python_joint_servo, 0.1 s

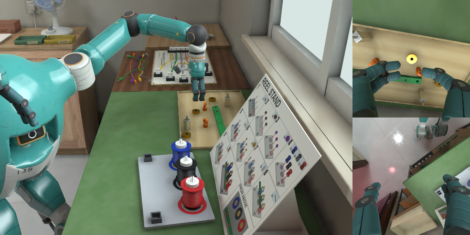R joints 163 85 -83 111 132 -111 -23, 379 -222 280, 0 0 -100, 0 100 0, 126, tips 0 -75 146, 12 74 147, -12 74 147. L joints 114 124 -82 105 -73 88 138, 395 528 69, 1 -1 -100, -64 77 -1, 39, tips 0 28 129, 12 -28 131, -12 -28 131. Torso joints 292. Base. Camera 1009 -551 628, -49 74 -46, 84 54 -2
right.servo_j([2.842, 1.490, -1.448, 1.941, 2.299, -1.933, -0.394])
right.gripper.move(0.126)
right.move_thumb(0.000, -0.075, 0.146)
right.move_index(0.012, 0.074, 0.147)
right.move_middle(-0.012, 0.074, 0.147)
left.servo_j([1.991, 2.156, -1.423, 1.840, -1.273, 1.530, 2.415])
left.gripper.move(0.039)
left.move_thumb(0.000, 0.028, 0.129)
left.move_index(0.012, -0.028, 0.131)
left.move_middle(-0.012, -0.028, 0.131)
torso.move(0.292)
base.move(0.000, 0.000, 0.000)

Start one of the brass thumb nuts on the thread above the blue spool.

left.servo_j([1.975, 2.160, -1.436, 1.852, -1.284, 1.501, 2.414])
left.move_thumb(0.000, 0.029, 0.129)
